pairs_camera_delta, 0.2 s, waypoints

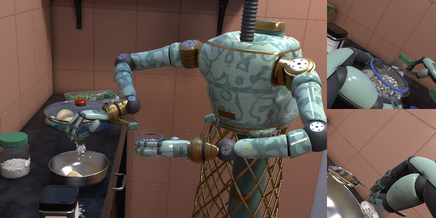R -252 82 1116, -58 81 -11, -63 -53 -57, 0, tips 14 35 103, 18 45 106, 3 47 105. L -31 90 1041, -63 -6 77, 77 -12 62, 61, tips 13 -9 104, 18 -82 105, 3 -82 105. Camera 559, 6 -95 -31

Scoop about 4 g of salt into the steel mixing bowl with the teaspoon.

R: position x=+0 y=+1 z=+0 rotation rx=+6.4 ry=+3.3 rz=-4.1 thumb thumb_x=+2 thumb_y=+8 thumb_z=-3 index index_x=-2 index_y=-10 index_z=-4 middle middle_x=+0 middle_y=-5 middle_z=-2 | L: position x=+0 y=-1 z=+5 rotation rx=+4.0 ry=+1.5 rz=+4.3 grip=-15 thumb thumb_x=+3 thumb_y=-37 thumb_z=-11 index index_x=-1 index_y=+23 index_z=+1 middle middle_x=+1 middle_y=+16 middle_z=+0
